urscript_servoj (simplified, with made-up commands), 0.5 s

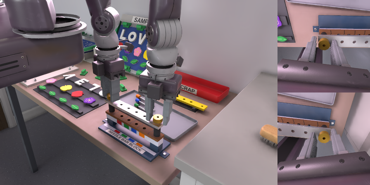R joints 32 11 71 97 83 0 48, 254 -308 896, 0 1 -100, 30 -95 -1, 36. L joints -59 36 44 84 0 16 -131, 252 -125 896, 0 -1 -100, -16 -99 1, 36. Torso joints 826. Base. Camera -152 -597 1239, 66 58 -48, 66 -75 1
right: servoj([0.5557, 0.1971, 1.2456, 1.7016, 1.4498, 0.0075, 0.8308])
right: rq_move(157)
left: servoj([-1.0213, 0.6320, 0.7674, 1.4598, 0.0041, 0.2743, -2.2879])
left: rq_move(158)
set_torso([0.826])
set_base([0.000, 0.000, 0.0000])

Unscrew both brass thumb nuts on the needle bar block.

right: servoj([0.5526, 0.1916, 1.2503, 1.7027, 1.7531, 0.0036, 1.1520])
right: rq_move(254)
left: servoj([-1.0215, 0.6313, 0.7675, 1.4632, 0.0008, 0.2726, -2.9126])
left: rq_move(255)
set_base([0.000, 0.000, 0.0001])
